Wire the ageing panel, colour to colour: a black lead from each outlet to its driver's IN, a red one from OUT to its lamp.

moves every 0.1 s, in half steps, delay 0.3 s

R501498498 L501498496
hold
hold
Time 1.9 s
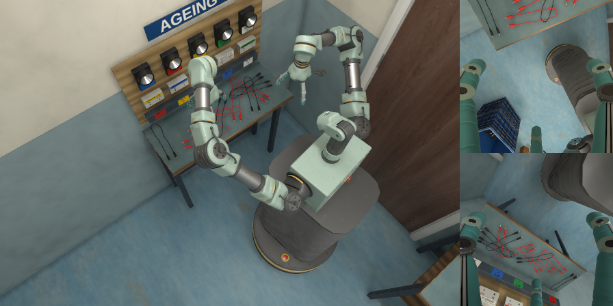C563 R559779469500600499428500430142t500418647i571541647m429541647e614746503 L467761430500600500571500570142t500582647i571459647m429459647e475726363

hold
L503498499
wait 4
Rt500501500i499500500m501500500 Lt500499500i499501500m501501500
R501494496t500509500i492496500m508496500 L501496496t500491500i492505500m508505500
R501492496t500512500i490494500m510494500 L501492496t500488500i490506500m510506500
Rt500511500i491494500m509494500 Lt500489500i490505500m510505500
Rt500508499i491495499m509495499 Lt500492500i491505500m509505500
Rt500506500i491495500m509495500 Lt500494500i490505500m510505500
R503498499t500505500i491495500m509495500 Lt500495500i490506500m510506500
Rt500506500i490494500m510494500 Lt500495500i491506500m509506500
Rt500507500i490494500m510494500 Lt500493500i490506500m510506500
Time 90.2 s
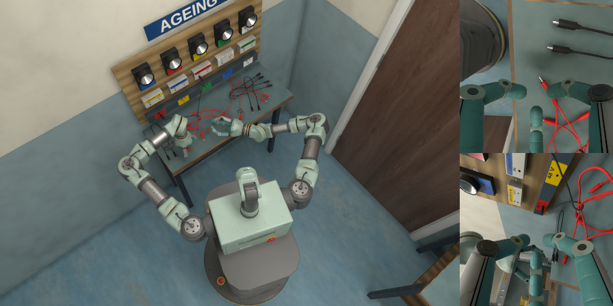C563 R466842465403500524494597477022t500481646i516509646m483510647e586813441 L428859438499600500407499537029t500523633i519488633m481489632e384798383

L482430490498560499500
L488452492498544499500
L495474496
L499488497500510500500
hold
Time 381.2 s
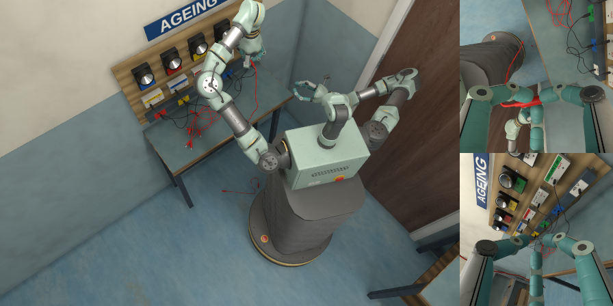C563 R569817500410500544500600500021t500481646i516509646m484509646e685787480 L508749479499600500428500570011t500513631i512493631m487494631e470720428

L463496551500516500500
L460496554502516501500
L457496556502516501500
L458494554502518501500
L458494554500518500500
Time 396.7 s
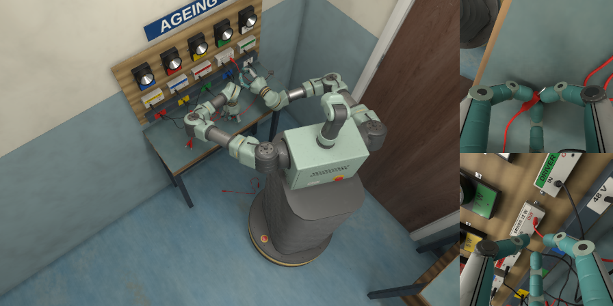C563 R509824526434498575495600499022t500481646i517510646m483510646e619809494 L489870493500600500401500489011t500514631i513494632m489494631e449796437

R577522442484464510500e606494489 L551378543500570500500i492505495m504499498
R552516460489476507500e573496489 L556384549500572500500
R528508477495486503500e538498493 L564404558500572500500
R512502489497494501500 L574424565500572500500
L578450571500568500500
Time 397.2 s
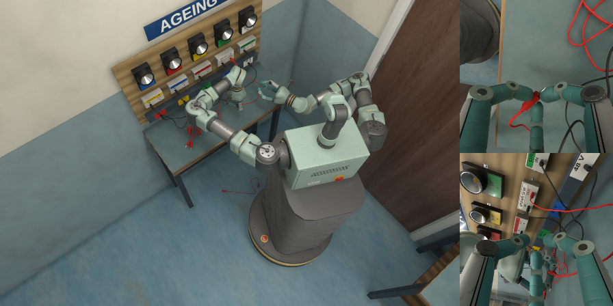C563 R530830509415500552488598482022t500481646i517510646m483510646e646807494 L497846500500600500405500530011t500514631i513494632m489494631e455780446

L577468568500560500500
L561482553502546501500
L543490537502530501500
L522494517502516501500
L509496505
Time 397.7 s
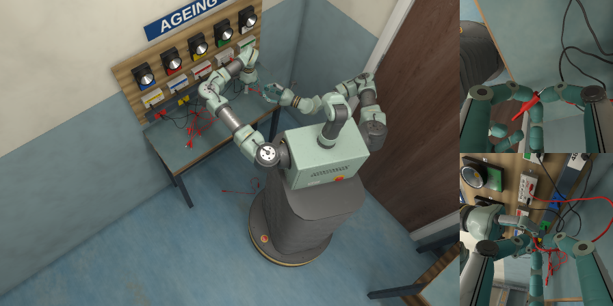C563 R532831508413500548488597479022t500481646i517510646m483510646e648807493 L512833515500600499431500572011t500514631i513494632m488494631e471771460

hold
R501498498
hold
hold
hold
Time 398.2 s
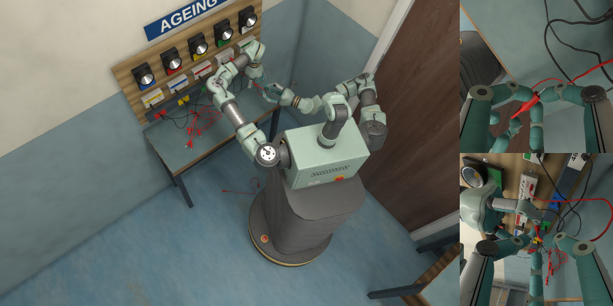C563 R532831507413500548488597479022t500481646i517510646m483510646e648807493 L516832518500600500438500579011t500514631i513494632m489494631e474770462

R499498497
L499498497
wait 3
R491498503497500501500 L501498496
R480498510494498505500
R466498521491498508500
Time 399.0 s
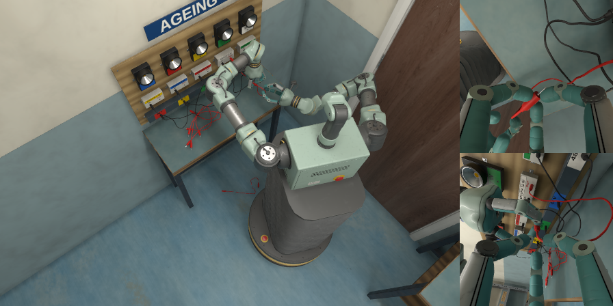C563 R532831508413500548488597479022t500481646i517510646m483510646e648808493 L516833518500600500438500579011t500514631i513494632m489494631e474770462

R456498526491498508500
R454498527494498506500 Li492506494m504498499
R459498525t500504500i497498500m503498500
R469496518i496498500m504498500
R479496512t500505500i496498500m504498500
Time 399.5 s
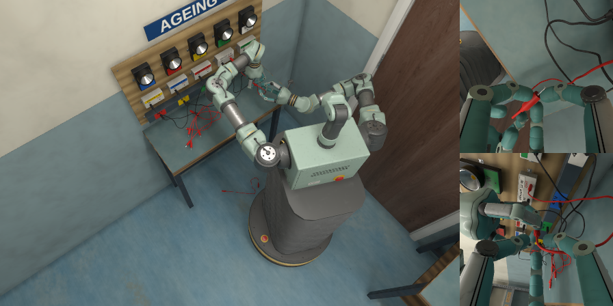C563 R528831511412499548485596475022t500481646i517510646m483510646e645809494 L516833518500600500438500579011t500514631i513494632m489494631e474770461

R490496505t500505500i496498500m504498500
Rt500505500i496498500m504497500
Rt500505500i496497500m504497500
Rt500501500i496497500m501500500
Rt500500499i495496499
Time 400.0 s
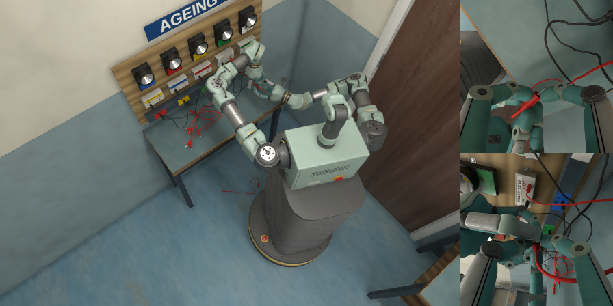C563 R521831515412498547484595474012t500487647i512508647m488507647e639809494 L516833518500600500438500579011t500514631i513494632m489494631e474770461

Ri494495499m500500499
Ri494495499
Rt500504498i496497497m504498498
Rt500507497i493495495m508495496
Rt500510495i489492492m512493493
Rt500508497i492493495m508495496
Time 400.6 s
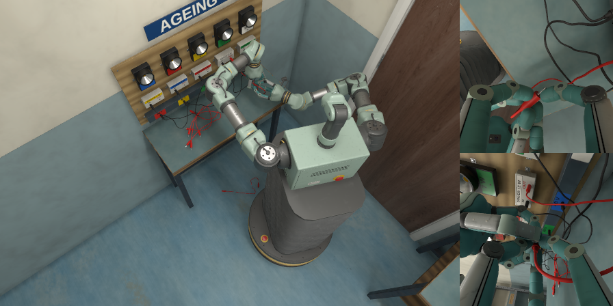C563 R521831515412498547484595474010t500486647i509507649m488507647e639809494 L516833518500600500438500579011t500514631i513495632m489494631e474770461

Rt500507497
Ri492493495 Lt500499500i493503495m501497500
Rm508495496 Li496502498m500498500
Lt500500499i500501500m501500500
Rt500508496i491492494 Lt500501500i501500500m499499500
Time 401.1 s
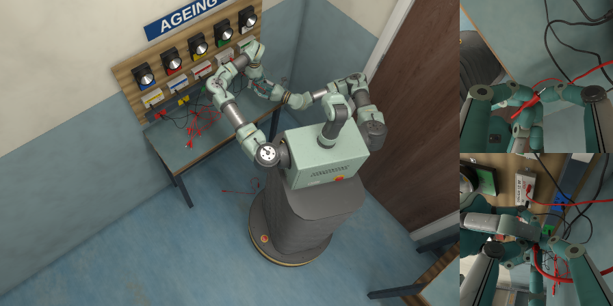C563 R521831515412498547484595474008t500488647i509507647m490506646e639809494 L516833518500600500438500579011t500514631i513494632m489494631e474770461

Rt500507497i492493495m507495496 Lt500503500i502499500m498498501
Lt500504500i503498499m496497500
Lt500507500i506496499m493495501
Lt500505501i505496500m491493502
Lm491493503
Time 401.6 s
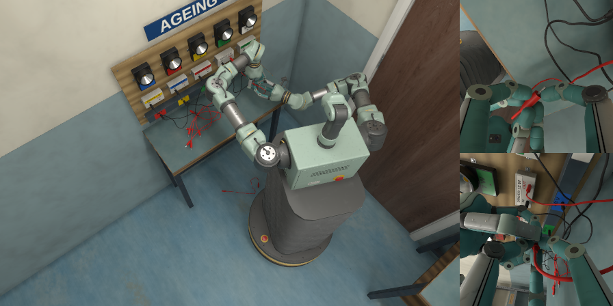C563 R521831515412498547484595474007t500488647i509507647m490506646e639809494 L516833518500600500438500579014t500516631i515493633m488495631e474770461

Rt500508496i491492494m509494495 Li501498501m492493503
Rt500507497i492493495m508495496
Rm507495496 Lm497495502
hold
L498496499m500499501
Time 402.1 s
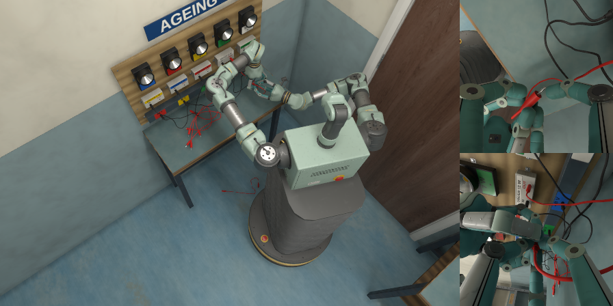C563 R521831515412498547484595474007t500488647i509506647m490506646e639809494 L516833518500600500438500579030t500522632i520489632m479489632e474770461

L491494503m501500501
L486484504m502501501
L484470503500500500500
L487452494500502500500m503502499
L493440481500504500500m503502499
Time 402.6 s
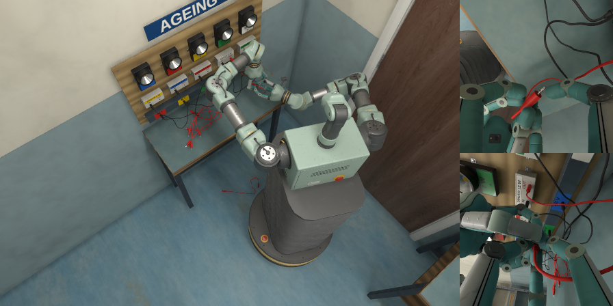C563 R521831515412498547484595474007t500488647i509506647m490506646e639809494 L515832519500600500438500579033t500522632i520489633m476485634e474770461

L488446458500512500500m503502498
L470462434498524499500m503502499
R502492501500502500500 L446486412498536499500m501501499
R501484509503506499500 L429504392498546499500
R503464524506512495500e490464512 L425516378498552499500
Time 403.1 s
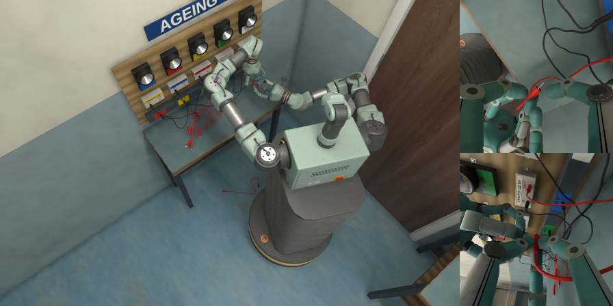C563 R521831515412498547484595474007t500488647i509506647m490506646e639809494 L513823515500600500441500581030t500522632i520489633m480488633e469764457

R508440542509518490500m506494496 L428518368498554499500
R512416561512524487500 L433520366496552499500
R518398577516532484500 L436518364496552499500
R519388586518536483500 L438518365496552499500
R520382590519538481500e473394512 L438518365498552499500
